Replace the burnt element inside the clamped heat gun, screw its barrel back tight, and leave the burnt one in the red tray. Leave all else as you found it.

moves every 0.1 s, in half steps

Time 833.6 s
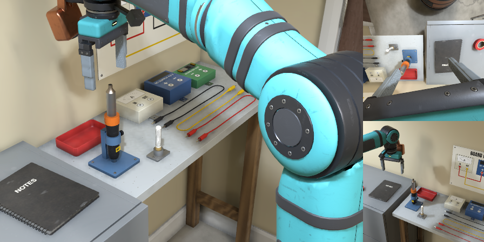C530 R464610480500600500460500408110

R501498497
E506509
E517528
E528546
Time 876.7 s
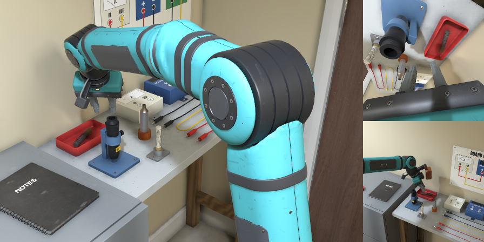C530 R457655528504590543400503502033

R629482472488448501500
R629484472490448502500
R625494472492448503500
R618512474493450503500
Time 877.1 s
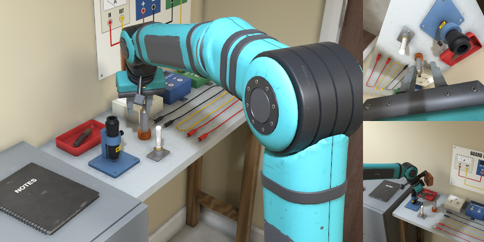C530 R478654524490592537404501471033

R594540479495460503500
R557566487497476501500
R525576493
R506570496
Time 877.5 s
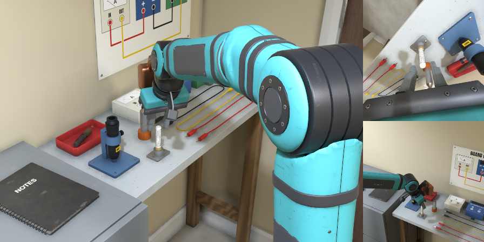C530 R488665522484593533409499458033

R502548496
R502526496
hold
R501500498
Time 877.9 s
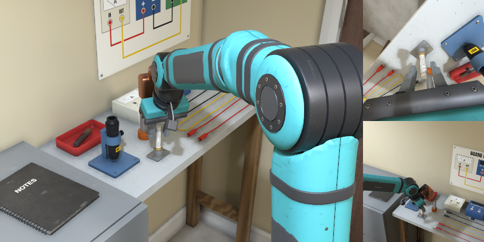C530 R488670522484593533409500458033

hold
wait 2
R501496498500500500467
hold
hold
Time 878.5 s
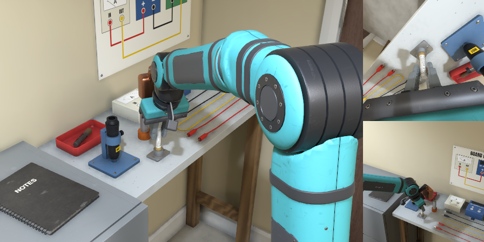C530 R488670522484593533409500458016

hold
R501492498
R499466497
R497434497
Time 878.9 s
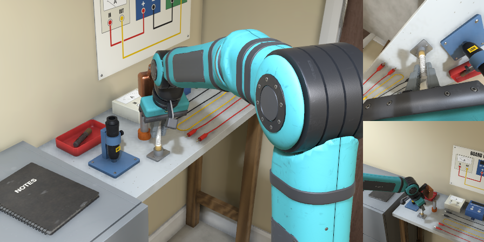C530 R488667522484593533409499458015

R486400492500498500500
R472382485500496500500
R448378478500494500500
R429386469500494500500
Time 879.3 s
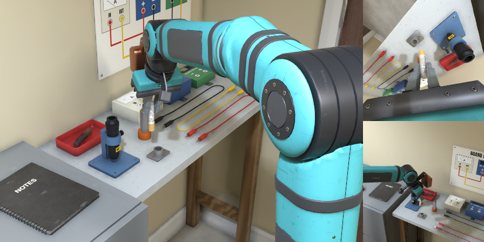C530 R482648520484593533410500456015

R413396465500492500500
R406406460500492500500
R404422460501492503500
R409444462501492503500
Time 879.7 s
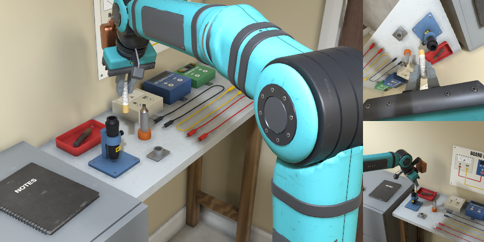C530 R466634514482593532412500452015

R437484473
R467520484
R491530492
hold
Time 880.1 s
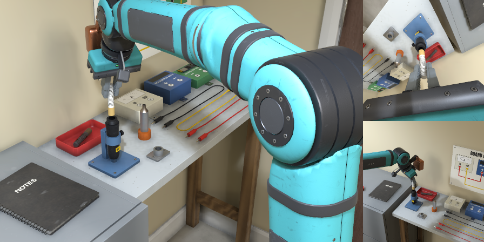C530 R460636511481593532413499451015

hold
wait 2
R503500499
R503502499
R503506499499500497500
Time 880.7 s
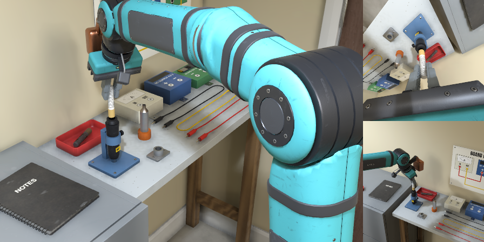C530 R460637511481593532413499451015

R501508498
R501510498
R499510497
R501510498
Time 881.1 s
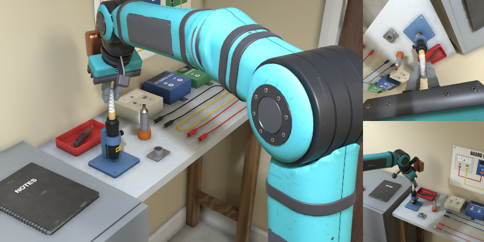C530 R460639511482593532413500451015

R501510498
R501512498
R502512497
R502510497
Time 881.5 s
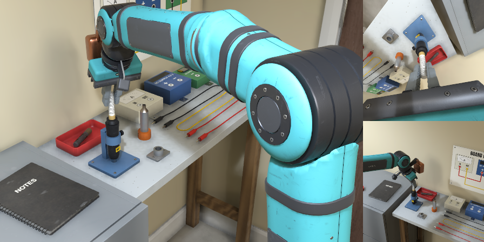C530 R460641511482593532413500451015

hold
R501500498
hold
hold
R501498498502500501531
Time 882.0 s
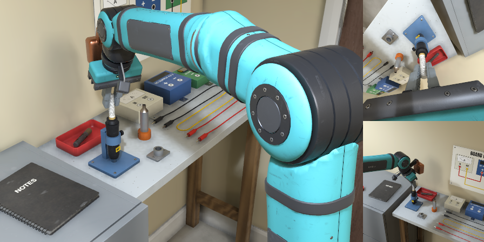C530 R460642511482593531413500451015

hold
hold
hold
R499490497
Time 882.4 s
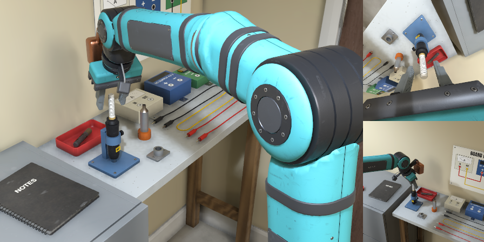C530 R460642511482593532413500451046

R499468497
R503442499499494497500
R511418513499476490500
R520416530499452481500
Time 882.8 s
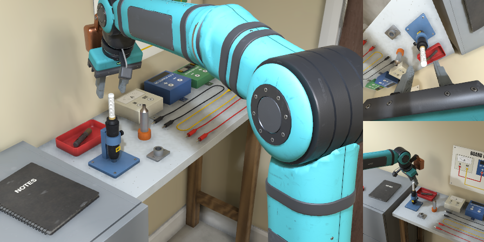C530 R461633513482594530417502444046

R529446551497422470500
R537482564497400463500
R542510572494388459500
R544522574494382462500
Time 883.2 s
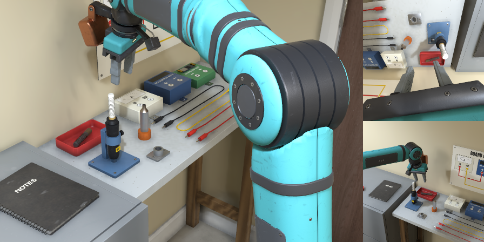C530 R467630524488597520462514408046

R545530573490380467500
R544538574487378471500
R542556572485380475500
R541578569486384479500
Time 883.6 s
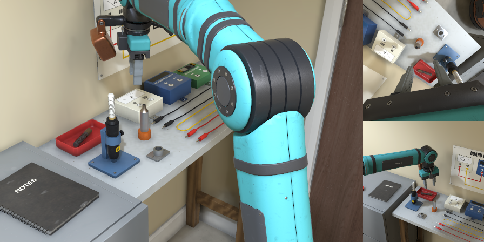C530 R474638537496600506534507406046

R533594554487406486500
R524598535491438491500
R511578516496468495500
R505544504
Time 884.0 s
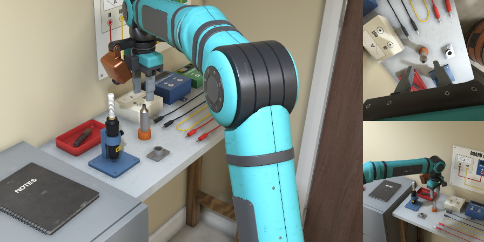C530 R478653543500600500565500424046

R503516500500496500500
hold
hold
hold
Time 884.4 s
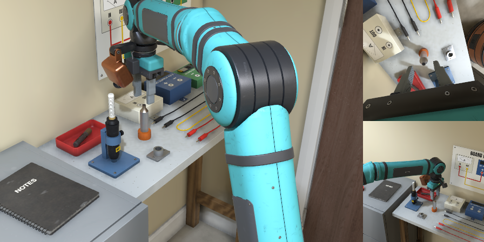C530 R478655543500600500566500425046

R500518497
R500540497
R500560497
R501568498
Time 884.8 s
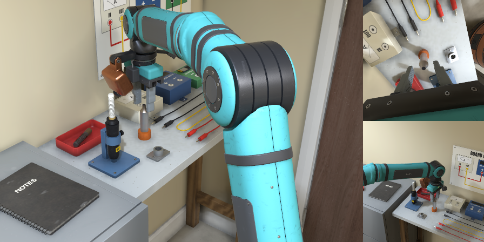C530 R478662543500600500566500425046

R501568498
R501566498
R501556498
R501544496
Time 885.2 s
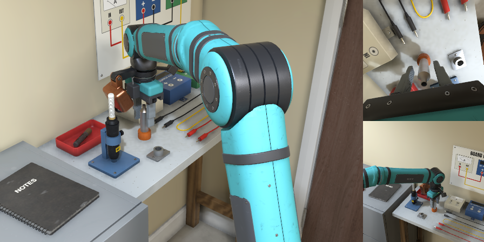C530 R478673543500600500566500424046

R500526497500500500500
hold
R501500498
hold
hold
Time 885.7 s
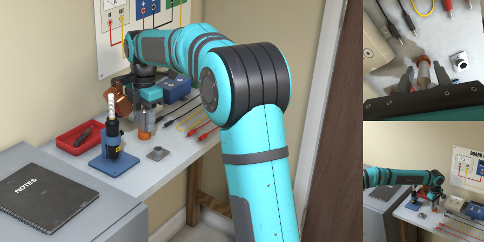C530 R478676543500600500566500425046

hold
R500496497500500500460
R500496497500500500460
R501496498500500500460
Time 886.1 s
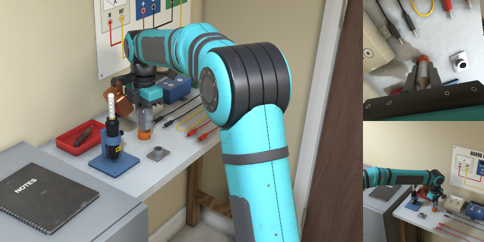C530 R478676543500600500566500425023

hold
R501492498
R500464497
R498432496
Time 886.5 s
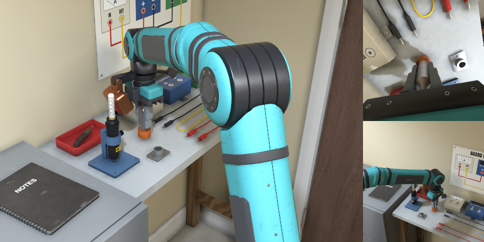C530 R478673543500600500566500425023

R498394490500494500500
R495374485500486500500
R487366472500474500500
R481366461500464500500
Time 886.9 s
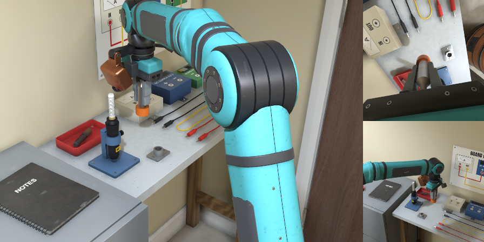C530 R476653541500600500573500431023

R473370445500448500500
R466380431500436500500
R460392418500422500500
R455400408500414500500
